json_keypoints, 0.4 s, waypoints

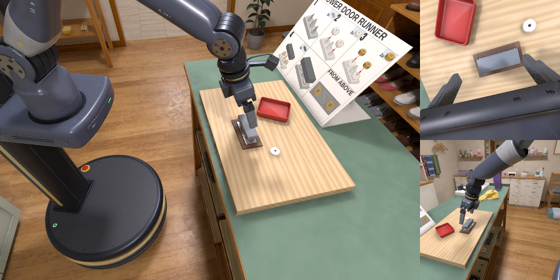R 630 2 120, 30 12 -95, 33 -94 -1, 110. Base. Camera 579 -497 567, -6 64 -77, 99 11 2
{"arm": {"points": [594.1, -12.0, 233.7, 608.9, 63.4, 120.9, 651.9, -59.3, 119.4]}, "base": [0.0, 0.0, 0.000]}

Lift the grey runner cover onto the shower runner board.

{"arm": {"points": [607.0, -23.5, 211.3, 621.7, 51.9, 98.5, 664.7, -70.7, 97.0]}, "base": [0.2, 0.1, -0.001]}
